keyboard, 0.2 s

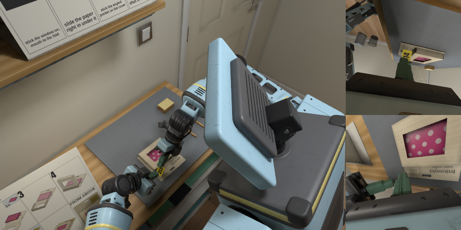R -23 915 523, -35 86 -36, 61 50 61, 0. L -45 909 472, 54 64 55, -71 0 70, 0. Base. Camera 990, 2 76 65, 100 -3 0

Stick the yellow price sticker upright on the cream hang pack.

R> a1 f6 w1 L> f4
